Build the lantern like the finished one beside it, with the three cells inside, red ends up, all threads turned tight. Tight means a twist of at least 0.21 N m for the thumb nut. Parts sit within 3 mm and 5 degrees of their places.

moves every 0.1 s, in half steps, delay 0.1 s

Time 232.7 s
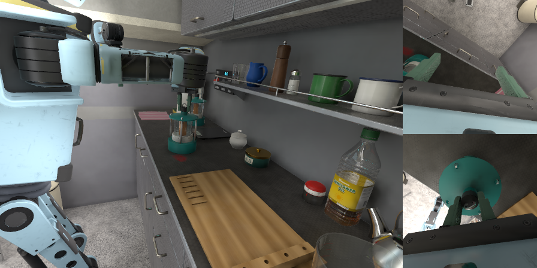C518 R484548482500600500594500467031e492501406 L402526491501600500433501574110e342484538

R500500500500616500500e500498500
R500500500500618500500
R500500500500620500500
R502500500500620500500e500500498
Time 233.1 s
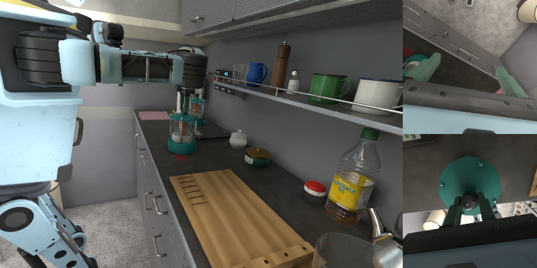C518 R483548482500600500537500407031e492501406 L402526491501600500433501574110e342484538

R502500500500620500500
R502500498500620500500
R502500498500618500500e500500498
R502500498500618500500
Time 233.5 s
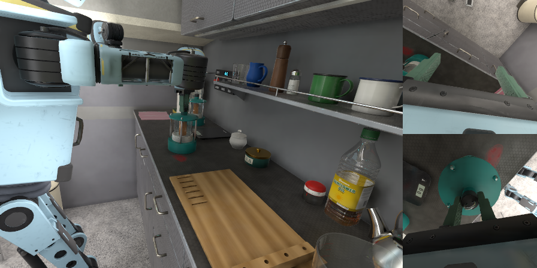C518 R483548482500600500452499412031e492502407 L402526491501600500433501574110e342484538

R500500498500620500500
R500500498500620500500e500500498
R500500498500618500500
R500500498500618500500
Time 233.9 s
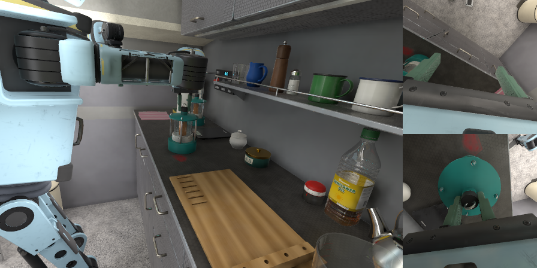C518 R484548482500600500402500481031e492502407 L402526491501600500433501574110e342484537

R500500498500620500500
R500500498500620500500e502500498
R498500498500620500500
R498500498500620500500
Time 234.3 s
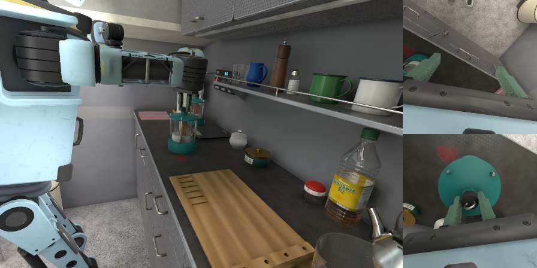C518 R484549482500600500423500564031e492503407 L402526491501600500433501574110e342484537

R498500498500618500500e500500498
R498500498500618500500
R498500498500620500500
R498500498500618500500
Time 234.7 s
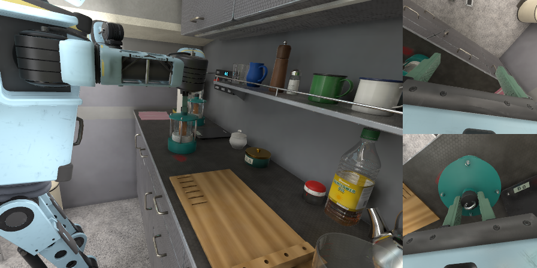C518 R484549482500600500500500600031e492503406 L402526491501600500433500574110e342484537

R496500500500620500500e500500500
R498500500500616500500
R498500500500594500500
R498498500500568500500
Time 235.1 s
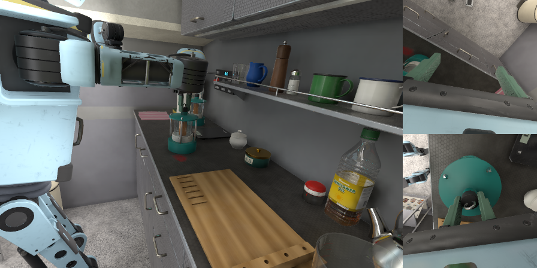C518 R484549482500600500575500566031e492504406 L402526491501600500433500574110e342484538

R498498500500538500500
hold
hold
hold
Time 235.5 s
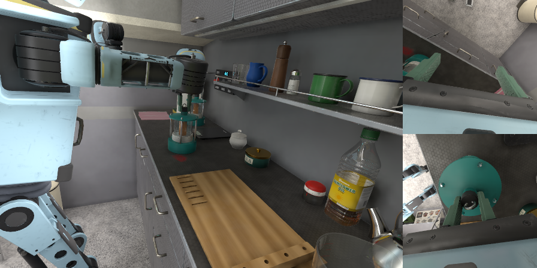C518 R484549482500600500588500547031e492505407 L403526491501600500433500574110e342484538

R498498500500474500510
R498498500500446500508e500492500
R500500500500416500500
R502502500500396500500
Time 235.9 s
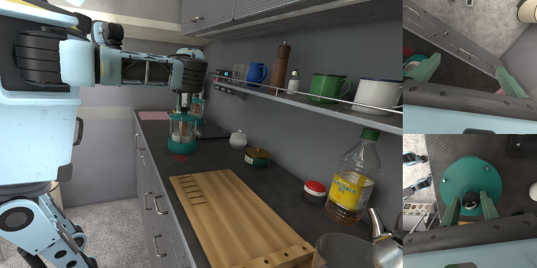C518 R483548482500600500573500568039e492504407 L402526491501600500433500574110e342484537

R500502500500384500500
R500500500500380500500e502492498
R500500500500382500500
R500500500500382500500
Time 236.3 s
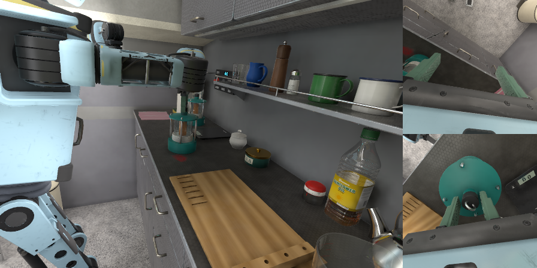C518 R484548482500600500497500600039e492503406 L402526491501600500433501574110e342484537

R500500500500382500500
R500500500500380500500e500494500
R500500500500380500500
R502498500500382500500
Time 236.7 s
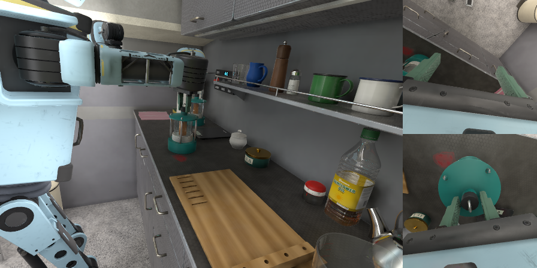C518 R483549482500600500421500561039e492503406 L402526491501600500433500574110e342484538

R500500500500382500500
R500500500500380498500e500494500
R500500500500382498500
R500500500500382500500
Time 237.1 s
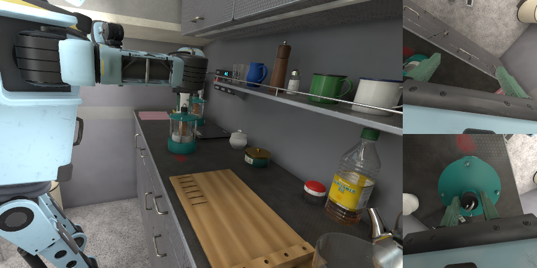C518 R484548482500600500402500479039e492502406 L402526491501600500433500574110e342484537

R500502500500380500500
R500500500500382500500e500494500
R500498500500382500500
R500498500500380500500
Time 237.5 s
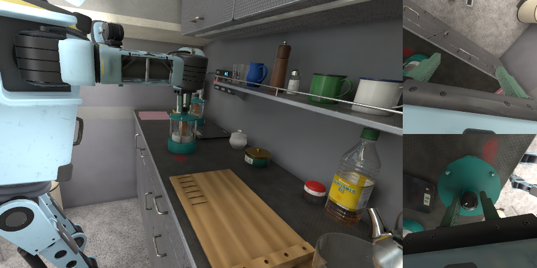C518 R484548482499600500453500412039e492502406 L402526491501600500433500574110e342484537

R500502500500380498500
R500500500500386498500e502494500
R500500500500406500500
R500500500500436500461
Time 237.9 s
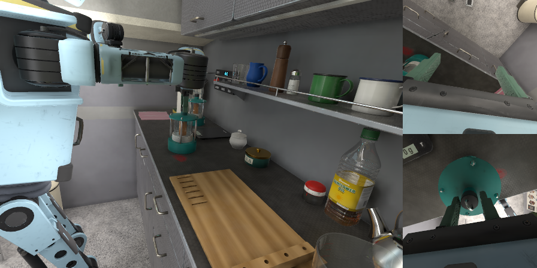C518 R484548482500600500536500407039e492501406 L402526491501600500433501574110e342484537

R500500500500488500500
R500500500500538500500
R500502500500578500500
R500502500500604500500e500498500
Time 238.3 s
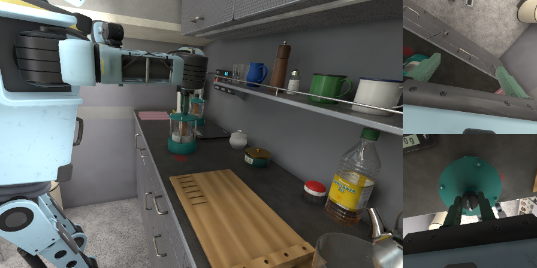C518 R484549482500600500533500406031e492501406 L402526491501600500433501574110e342484538

R500504498500614500500
R500506498500614500500
R500506498500614500500
R500506498500616500500e500502498
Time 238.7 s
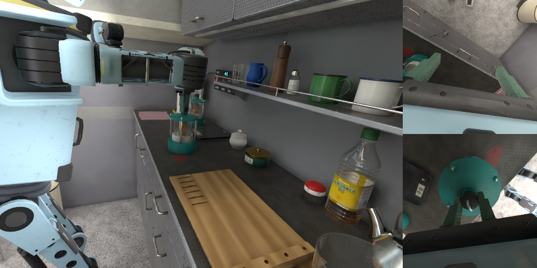C518 R484549482500600500453500412031e492502406 L402526491501600500433501574110e342484538

R500506498500616500500
R500506498500612500500
R500506498500596500500
R500506498500578500500e502500496
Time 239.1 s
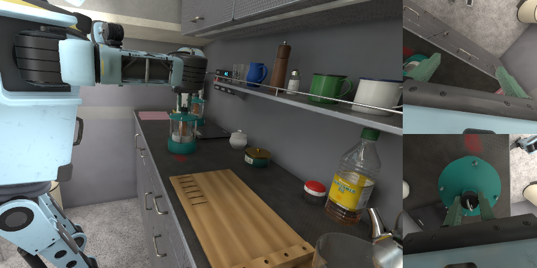C518 R484549482500600499403500475031e492502407 L402526491501600500433501574110e342484538

R500506498500570500500
R500506498500568500500
R498506498500566500500
R498506498500568500500
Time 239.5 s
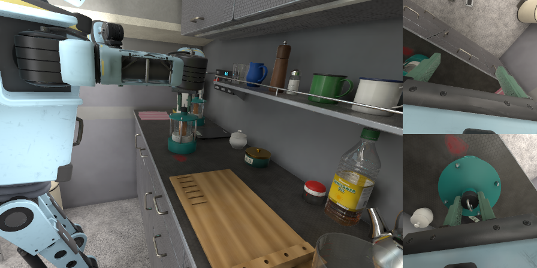C518 R484549482500600499404500527031e492502407 L402526491501600500433501574110e342484538

R498506498500568500500
R498506498500566500500e502500496
R498506498500566500500
R498506498500564500500
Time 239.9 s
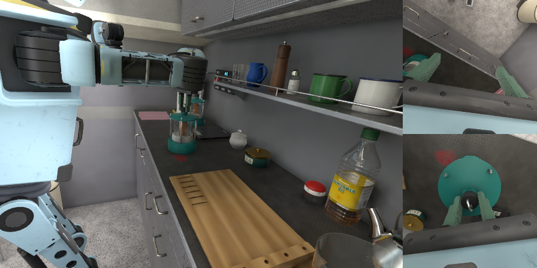C518 R484549482500600500428500569031e492503407 L402526491501600500433501574110e342484538

R500500500500498500500 L500500500
hold
hold
hold
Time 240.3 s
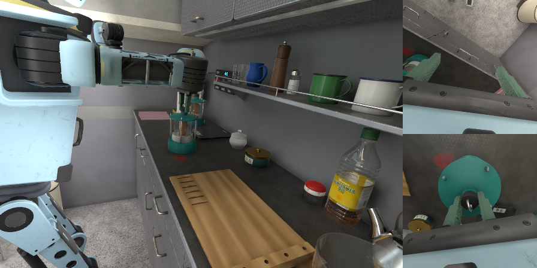C518 R484549482500600500432500573031e492503407 L402526491501600500433500574110e342484538

hold
R500504500500508500500
R500506500500518500500
R500508500500534500500
R500508500500546500500
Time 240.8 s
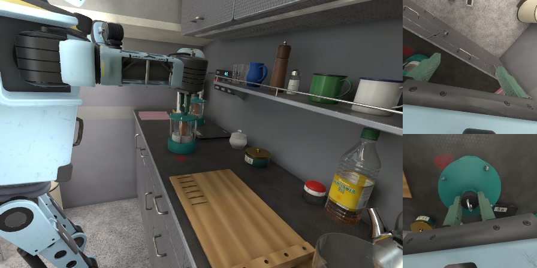C518 R484549482500600500436500577031e492503407 L402526491501600500433500574110e342484538

R500508500500546500500e500500500
R500508500500540500500e500498500
R500508500500526500500
hold
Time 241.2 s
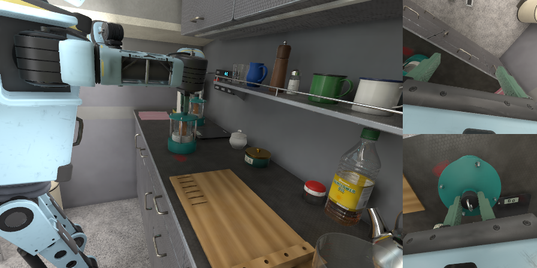C518 R484549482500600500462500592031e492503407 L402526491501600500433500574110e342484538

hold
R500506500500504502517
R500504500
hold
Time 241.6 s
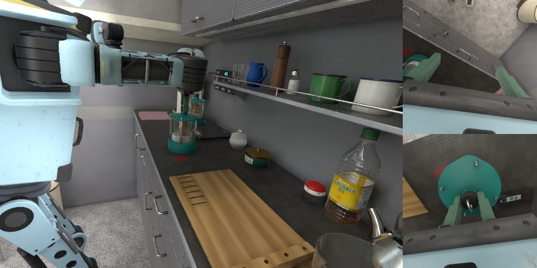C518 R484549482500600500466500594035e492503407 L402526491501600500433500574110e342484538

R500494500
R500476500
R500454498
R502434484
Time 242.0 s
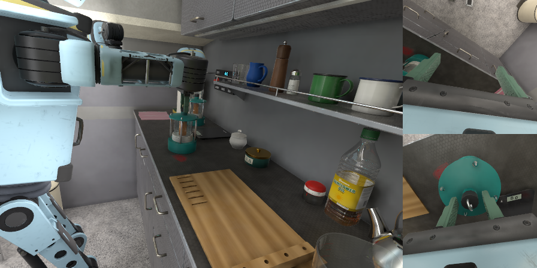C518 R484547482499600500467500594048e492502407 L402526491501600500433500574110e342484538

R504426462
R508444426e533472437
R509470396e545470404
R510488390e539478398
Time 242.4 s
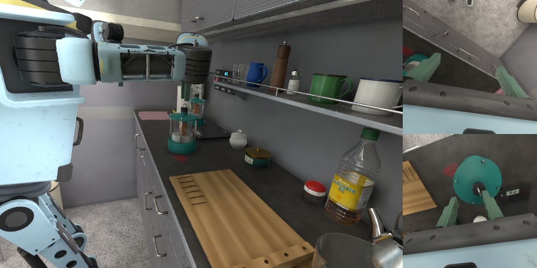C518 R484533474500600500467500594048e496496400 L402526491501600500433501574110e342484538

R509492400
R506494426
R503498450
R503498476
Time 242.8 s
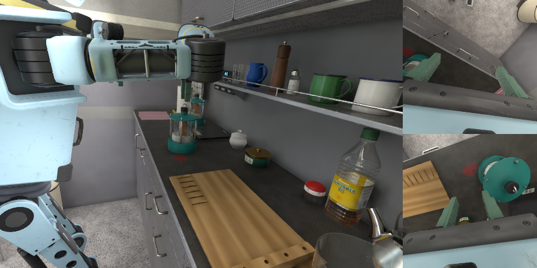C518 R486531453500600501467499594048e502493380 L402526490501600500433501574110e342484538

R501500492
hold
hold
hold
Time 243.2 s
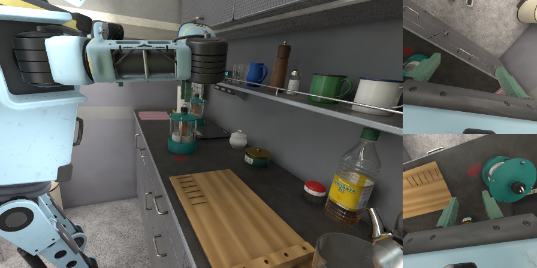C518 R486531450500600500467500594048e503494377 L402526491501600500433501574110e342484538

hold
hold
hold
hold
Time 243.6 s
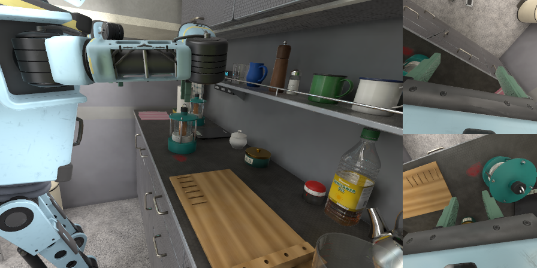C518 R487531450500600500467500594048e503494377 L402526491501600500433500574110e342484538

hold
hold
hold
hold
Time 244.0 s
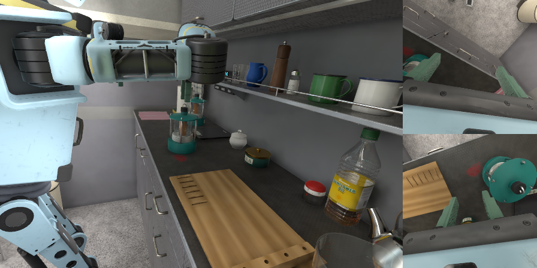C518 R487531450500600500467500594048e503494377 L402526491501600500433500574110e342484538

done
